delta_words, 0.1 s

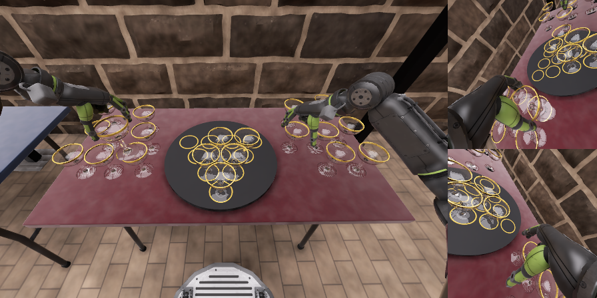R 248 391 423, 2 100 1, -56 0 83, 96, tips 15 -12 123, 24 106 124, 6 107 126, -10 40 66, -22 39 59. L -312 315 367, 0 100 1, -55 0 -83, 81, tips 15 1 125, 24 -96 126, 6 -96 125, -10 -42 56, -22 -42 51. Base. Head 0 48. Camera 545, 0 74 67, 100 0 0

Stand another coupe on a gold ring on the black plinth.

R right 36 down 1 near 6 ccw 1t500500500i500500500m500500500r500500500l500500500 L right 48 down 3 away 20 ccw 2 close 15t500489501i500506501m500507500r500500501l500500500 B500500500 E500501
